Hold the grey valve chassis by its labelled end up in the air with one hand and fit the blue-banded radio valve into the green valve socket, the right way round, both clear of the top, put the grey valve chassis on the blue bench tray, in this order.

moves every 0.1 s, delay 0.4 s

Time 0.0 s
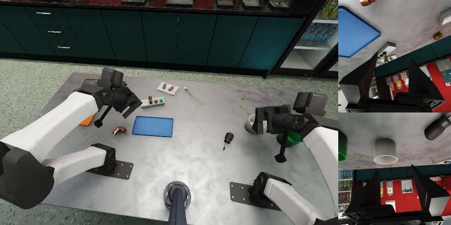C552 R598631333497571571400500497075 L449633362517578560442459570075

hold
R500494512504503500500 L506498502498504501500
R499484529509507499500 L516494504494509502500
R492475548515510500500 L527490510490515503500
R482467566520512502500 L538484517487520504500
R471460575525513505500 L545482523486522503500
R463454579528514508500 L548486523485522503500
R454452578529514512500 L548491521484521504500
R448453574529515515500 L547496518483520504500
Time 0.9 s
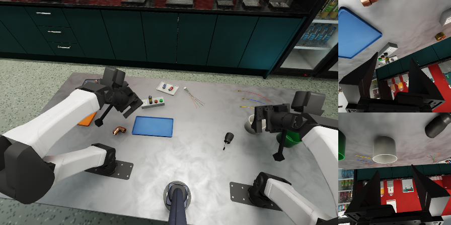C552 R597631336498569572400500498075 L451633362517581556446461574075

R443456570529516518500 L544499516482518504500
R439460566528516521500 L542502516482515503500
R437465561527517524500 L538505515482513503500
R435470557526518526500 L535508515481510502500
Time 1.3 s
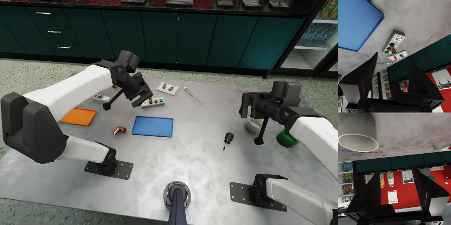C552 R585625352499558582400496502075 L463628371524587543461468586075

R433476551524518526500 L530512515481508502500
R433482544522517526500 L523515517482505501500
R436489535520516525500 L517518517483503501500
R444495527517514523500 L513521514485501501500
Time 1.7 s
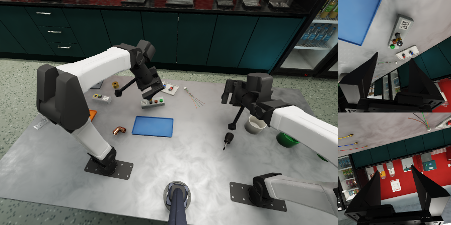C552 R567620368498542591402482507075 L475627379526592528474479594075

R455497520 L509525511488501500500
R467497514510509514500 L505529507491500500500
R478493511 L502527503493500500500
hold
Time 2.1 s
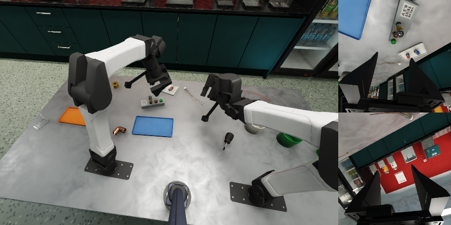C552 R547621378501530595408463512075 L483630387526596514478491597075

hold
hold
hold
hold
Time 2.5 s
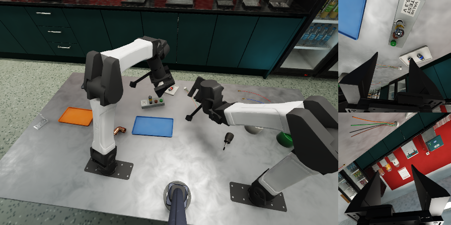C552 R535626381504525597413453515075 L486637389524597506478500598075

L501510503
L504519507499505499500
L507530510500509499500
L508541511500510499500
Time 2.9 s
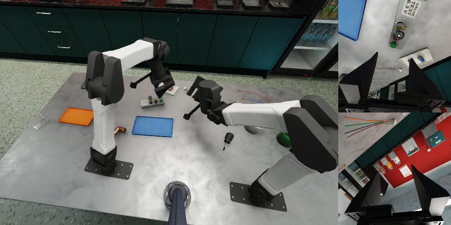C552 R535624382506523597415451516075 L486638389524597505478501598075

L508549508500509500500
L505550504
L504546502499504500500
L503539501
L503534501500501499500
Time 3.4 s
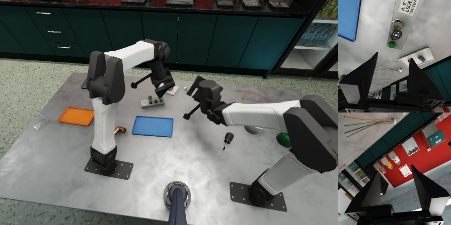C552 R535624382506522597415450517075 L486639391525597505481500598075

L502529500499501499500
L502525499
L502521498498501500500
L502517498
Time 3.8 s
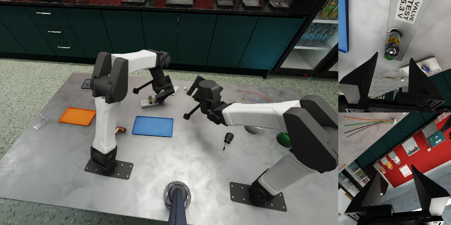C552 R535624382506522597415450517075 L487652391524597503486501599075

hold
hold
hold
L500512497497501500460
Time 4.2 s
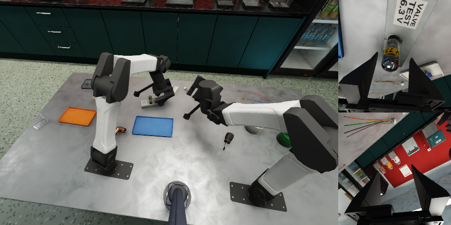C552 R535624382506522597415450516075 L487656391524597503486500599075

L500512497497501500460
L500512497497501500460
L501512496497501500460
L501512496497501500490
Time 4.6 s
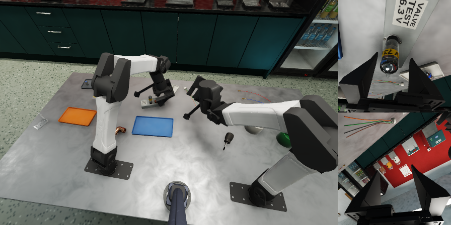C552 R535624382506522597415450516075 L487657391524597503486500599075

L501512496497501500490
L501512497498501500490
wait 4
R495497502503502504491 L499489497498498499500
R494500498503503505500 L497466498498494498500
R486496494506504510500 L495442500498488497500
R477492488509504515500 L494419502499482495500
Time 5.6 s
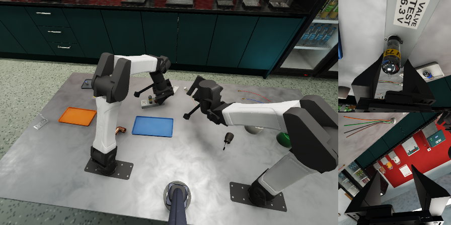C552 R535624382506522597415450516075 L487657391524597503486500599050

R468489481512504520500 L492405506502476493500
R462488476514504524500 L489403503503471491500
R460487472514504527500 L486408497502469490500
R460486471515504529500 L487418493501467490500
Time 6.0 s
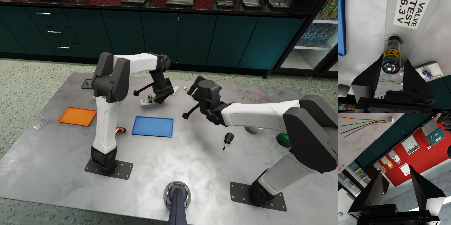C552 R534623382506521598416448516066 L486654391524597502484502599050

R461486470514504531500 L490430492501467490500
R463486470514504533500 L496441494501467490500
R462486472513504534500 L508451497502468489500
R461487475512504535500 L521461501503469488500
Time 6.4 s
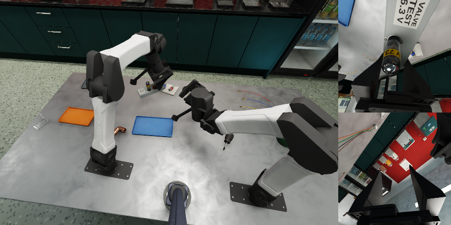C552 R521619374503511599427432509066 L485630396529595513461499592050

R460494477510503535500 L531483502501471489500
R458502479509503534500 L537504502498473491500
R459506484508502531500 L543515501497477492500
R463508489507502528500 L543522499497481493500
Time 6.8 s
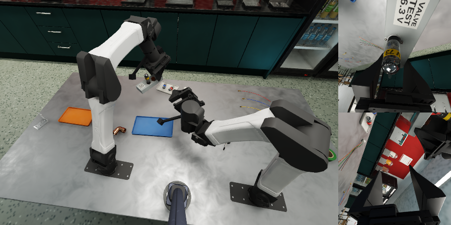C552 R509616366501501600446416501066 L485617396532592521439503579050

R473508498505501522500 L535523498496485496500
R483505507 L526521499
R491500510 L518516501
hold
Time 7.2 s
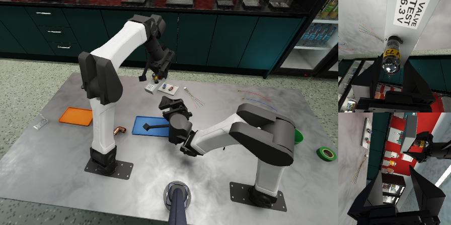C552 R496621359501496600466406496066 L493616395534590526424509565050

L506510503
hold
hold
hold
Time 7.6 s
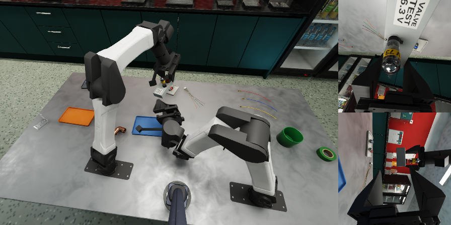C552 R491624360501494600476403494066 L500620393534590527419513558050

R500489509501499508500
R500482514501497512500
R500486524500497512500
R499493533499497510500
R498495536
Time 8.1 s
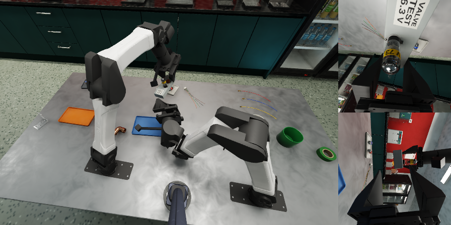C552 R491623360502493600479403493066 L500620394534590527418514556050

R497496535
R496499529500498502500
R495504522
R495508515
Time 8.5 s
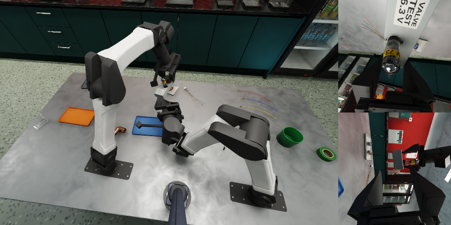C552 R492623363501493600484402493066 L500620394534590527418514556050

hold
hold
hold
hold
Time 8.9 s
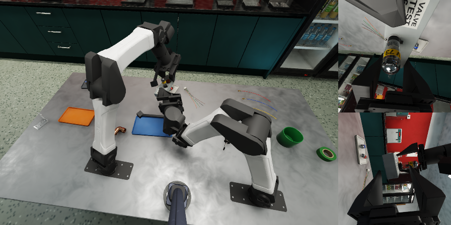C552 R493618373502491600491401492066 L500621394534590527418514556050

R496507506499499500500
hold
hold
R496508510499498498500
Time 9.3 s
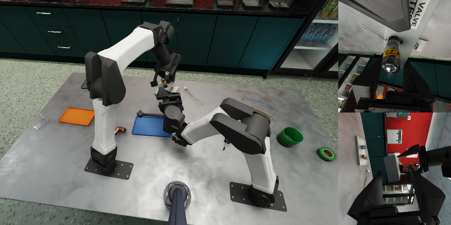C552 R492619374501492600490401492066 L500621394534590527418514556050

R496509515499498496500
R497510518
R498510519
R498511515499499496500
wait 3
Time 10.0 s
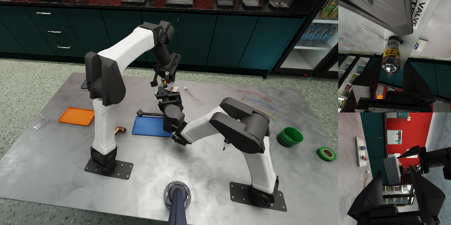C552 R492619375501491600490401492066 L500621394534590527418514556050

hold
R496507505499499496460
R497507505499499496460
R497507505499499496460
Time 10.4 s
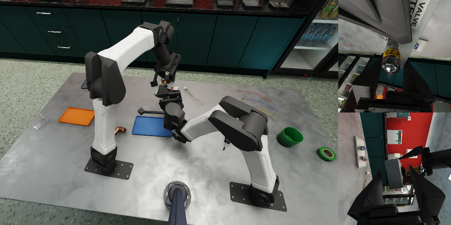C552 R493620378501491600489401492066 L500621394534590527418514556050

R497508505499499497470
hold
hold
hold
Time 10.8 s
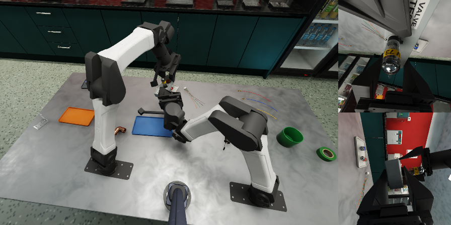C552 R492620378501491600489401492031 L500621394534590527418514556050

hold
R497503505500499498500 L503509502499499501522
R497498504501499500500 L502510501498499501500
R497496504 L502511501
L501509501
R499492503501498500500 L493497502499499503500
R502492503500497499500 L485484505500498504500
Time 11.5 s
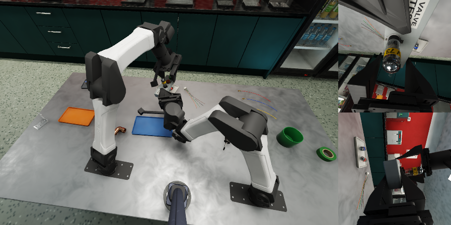C552 R492620378500491600489401491024 L500621394534590527418513556059

R508499505496495495500 L476474517504493504500
R515506508491494490500 L470469531510488504500
R524512510487493485500 L465482544513484505500
R531512512485492482500 L465500552513482508500
R534511512484491481500 L471514554513481510500
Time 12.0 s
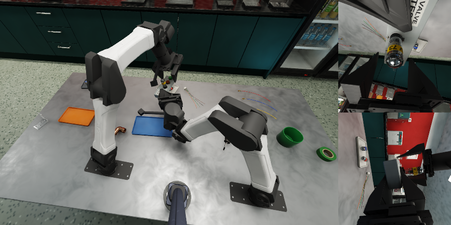C552 R492621378500492600488401492024 L500620394533590527418513556072

R537513511483490480500 L480521555513483512460
R539509513482488479500 L489529548511485515500
R542503515482487479500 L496537539508488519500
R547497516482486480500 L503546532505490523500
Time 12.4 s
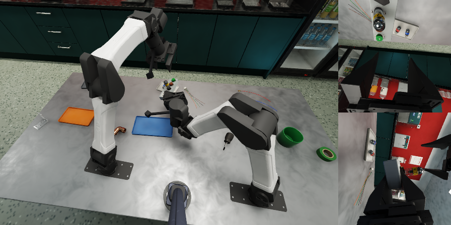C552 R498627382495504600473404503024 L491611403527587541412505547072

R550490516483485482500 L510554525503492526500
R548481514486486486500 L517562517502495527500
R544472512490486489500 L517564508500497526500
R536468508494488493500 L515560505501498523500
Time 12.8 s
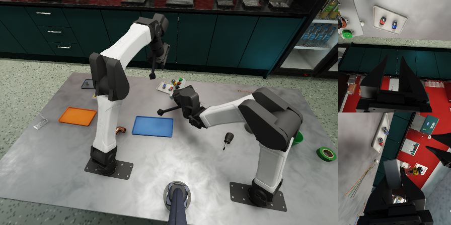C552 R511631387492522597456412516024 L488619415510587549407490536032

R527466505497490495500 L513550507503498517500
R517467504 L510527508506498510500
R508469504502494499500 L507504507508498504500
R502470504504496501500 L504498507
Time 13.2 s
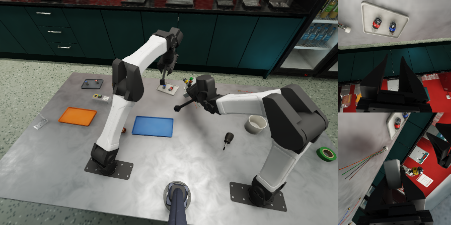C552 R527632392489539592443422526024 L494636420490586550411470534032

L500502502
R499470505
hold
hold
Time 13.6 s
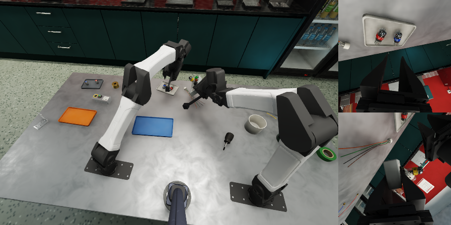C552 R534630392487544589438427528024 L498643421483583553414461533032

L495498509505498500500
L490502515507498501500
L486510515505499501500
L486514511
L487508510504500499500
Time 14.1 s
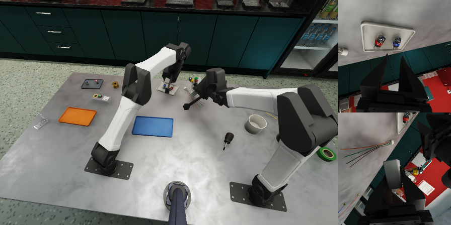C552 R534631392486546588437427528024 L497645421481583552414460533032

L490502510504500498500
L494499507
L496499505502501497500
hold
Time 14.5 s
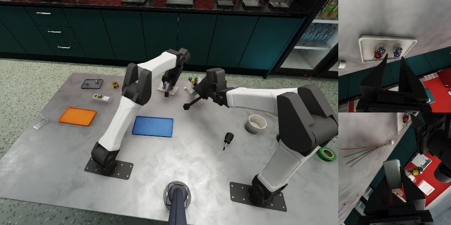C552 R534631392486546588437427528024 L495651422479583552415459532032

hold
L499493506
hold
hold
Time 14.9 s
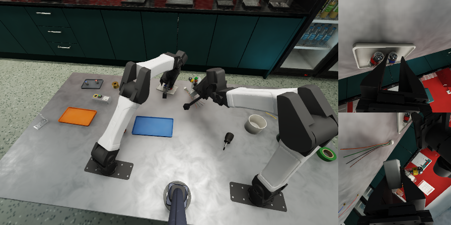C552 R534631392486546588437427528024 L492653422478582553415458531032

hold
L499490504501501495500
L499489506500502492500
L499488506500502490500
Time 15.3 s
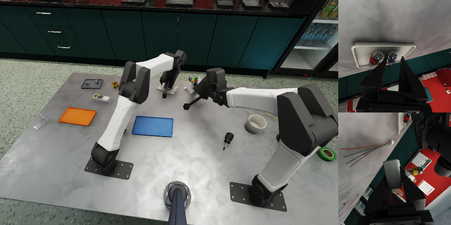C552 R534631392486546588437427528024 L492655422479583552415458532032

L498488507500502489500
L498488507500502489500
L498488506500502489493
L499489506500502489500
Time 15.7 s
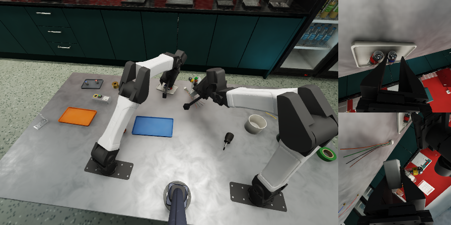C552 R534631392486546588437427528024 L492655423480583552415459532032

L499488505500502489500
L499488505500501490500
L499488505501501491500
L499488504501501493500
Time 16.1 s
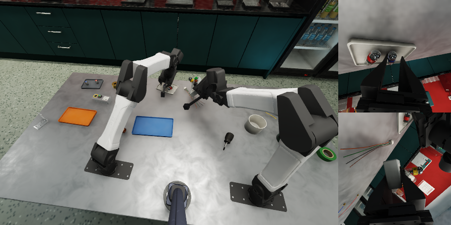C552 R534630392486546588437427528024 L491655424486585550412466533025

L499487504
hold
hold
hold
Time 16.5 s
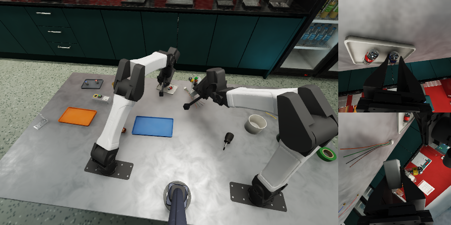C552 R534630392486546588437427528024 L490656424491587549410472534025

L497485504502501496500
L495484504
L493482505502501495500
L491480505503500495500
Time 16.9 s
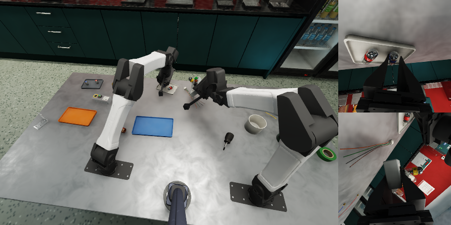C552 R534630392486546588437427528024 L490656424494588548409475534025

L492479505503501494500
L493478506
L496478506
L497479506504501495500
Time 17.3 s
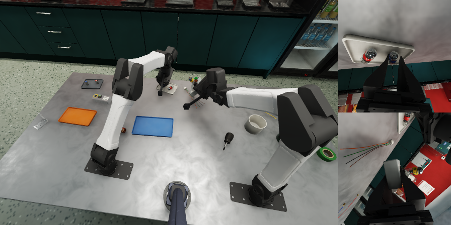C552 R534630392486546588437427528024 L489656424495588547409477534025

hold
hold
hold
hold
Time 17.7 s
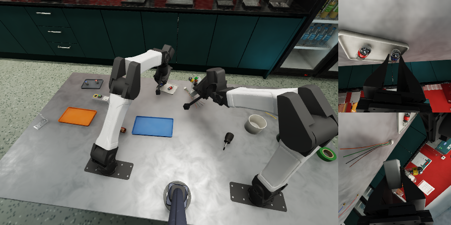C552 R534630392486546588437427528024 L487655425497588547408479534025

L498486504503501497504
L496487504503500498500
L496488504
L495489504503500498500
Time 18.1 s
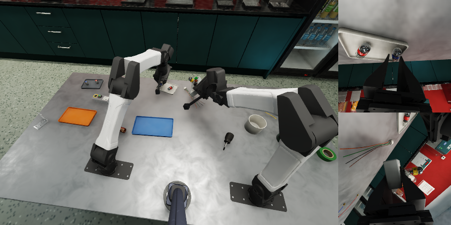C552 R534630392486546588437427528024 L487654425498588547408480534025

L496490504
L497490504
hold
hold
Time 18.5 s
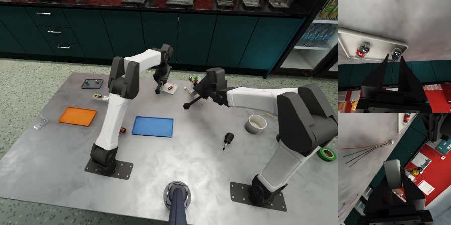C552 R534630392486546588437427528024 L486654425498588547408480534029

hold
hold
L498488504
L498489504
L497490504
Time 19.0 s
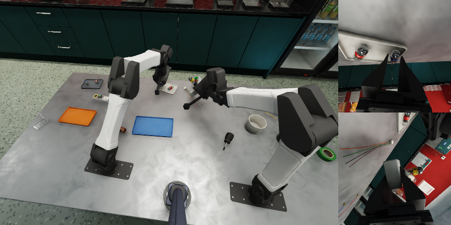C552 R534630392486546588437427528024 L486655425498588547408480533029

L497489504503500498471
hold
hold
hold
hold
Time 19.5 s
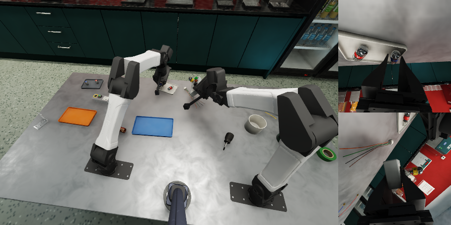C552 R534630392486546588437427528024 L486656425498588547408480533029

hold
R497471508507499504500 L498481498498497496500
R494474509506498506500 L496472493495494493500
R491477511505497508500 L494458489493489487500
R487479512504495509500 L491447488493484481500
R485476515504494511500 L486452482491481479500
R484474516505494512500 L482459474488479478500
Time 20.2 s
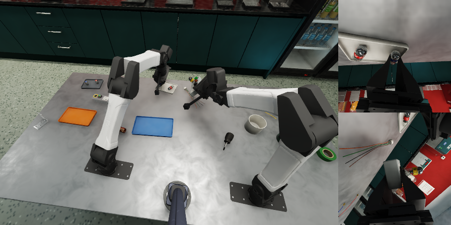C552 R534630392486546588437427528024 L485656426498588547408481533018

R484474516505493512500 L483462471487478477500
R484475514505493512500 L486465471487478477500
R484473514505493512500 L488470469487478477500
R483470514506493512500 L489475468486478477500
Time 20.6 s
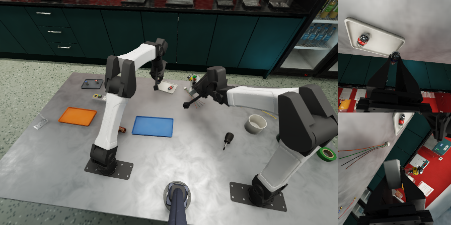C552 R532629392481545587439425526024 L484649424503591542404492525018

R482468514507492512500 L490476468485478477500
R482468513507492512500 L491474470486477478500
R482470512506492512500 L493472471486477478500
R481471511506492512500 L493470471487477478500
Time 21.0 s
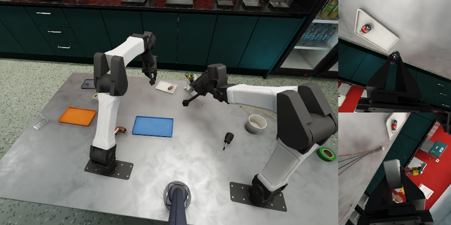C552 R529626394473543586443421522024 L477640418514593534401513504018

R480471510505491513500 L494469471487477478500
R479470509505491513500 L494469472486477478500
R476469507505489513500 L494469473486477478500
R473469505506489513500 L494469473486477478500
